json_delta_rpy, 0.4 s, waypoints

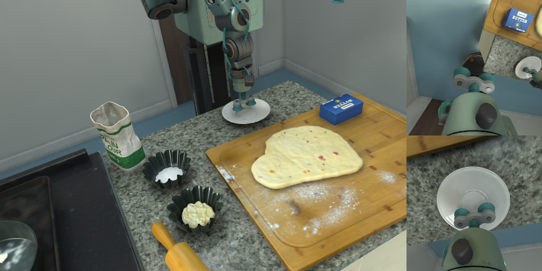R 429 -151 32, 4 0 -100, 0 -100 0, 40. L 460 189 272, 0 0 -100, 0 -100 0, 40. Camera 1179 -572 558, -76 28 -58, 43 89 -15

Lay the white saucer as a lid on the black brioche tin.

{"right": {"position": {"x": 0.0, "y": -0.2, "z": -5.5}, "rotation": {"roll": 0.1, "pitch": -0.1, "yaw": 0.0}}, "left": {"position": {"x": -0.3, "y": -0.5, "z": 0.2}}}
